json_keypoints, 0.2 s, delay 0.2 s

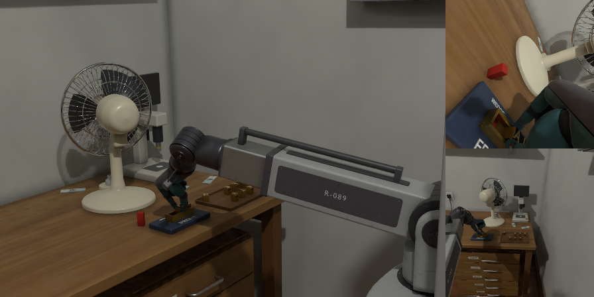R 700 57 49, -1 -40 -91, 100 -4 1, 0, tips 15 33 122, 16 61 122, 6 34 78, -8 30 70, -17 31 63. Camera -311 1101 557, 62 -75 -24, -78 -63 -3
{"arm": {"points": [701.7, 106.0, 158.3, 690.4, 57.8, 48.5, 710.3, 57.0, 48.6], "thumb": [15.3, 33.0, 121.9], "index": [15.9, 61.2, 122.1], "middle": [6.4, 33.5, 77.8], "ring": [-8.0, 29.8, 70.0], "little": [-17.4, 30.8, 62.6]}}

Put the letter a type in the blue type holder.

{"arm": {"points": [701.6, 105.6, 157.0, 688.2, 57.5, 47.2, 712.3, 56.5, 47.3], "thumb": [15.1, 28.8, 122.0], "index": [15.8, 64.5, 122.3], "middle": [6.4, 33.4, 78.4], "ring": [-8.4, 29.9, 69.4], "little": [-16.7, 31.0, 63.2]}}
